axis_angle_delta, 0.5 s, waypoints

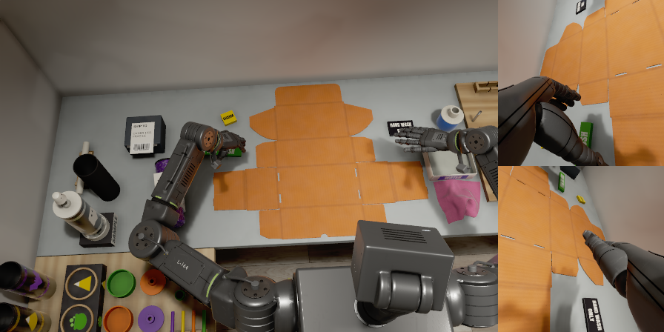R 522 -289 925, 5 5 -100, 54 84 7, 24, tips 47 87 62, 22 119 84, 4 129 85, -15 122 82, -33 101 75. L 543 278 932, -8 11 -99, -54 83 14, 81, tips 13 10 103, 18 -89 104, 3 -90 105, -11 -90 102, -24 -88 86. Base. Camera -39 188 2113, 42 3 -91, -4 -100 -5

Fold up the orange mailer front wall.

right position: 0.9 -0.2 -10.8; rotation: 0.98 0.17 0.09 1.5; gripper: 2.4; thumb: 0.1 0.0 0.0; index: 0.1 0.1 -0.2; middle: 0.0 0.0 0.1; ring: 0.0 0.0 0.0; little: 0.0 0.2 -0.3
left position: 2.2 -0.6 -7.9; rotation: 0.49 -0.78 -0.39 10.4
base: 0.0 0.0 0.0
